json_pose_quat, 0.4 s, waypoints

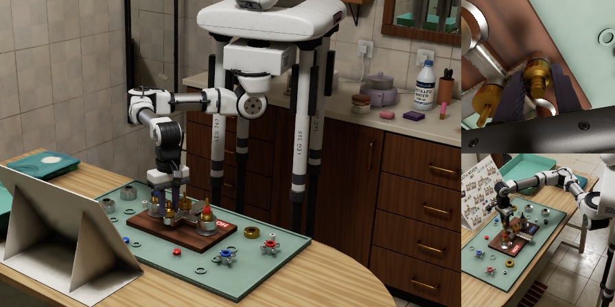R 731 -67 98, 0 1 -100, 82 -57 0, 30. Base. Camera 2271 661 935, -88 -31 -36, -35 94 3
{"arm": {"position": [0.731, -0.067, 0.098], "rotation": [0.005, -0.885, -0.465, -0.005], "gripper": 0.030}, "base": [0.000, 0.000, 0.000]}

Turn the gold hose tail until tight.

{"arm": {"rotation": [0.007, -0.999, -0.039, -0.001], "gripper": 0.019}}
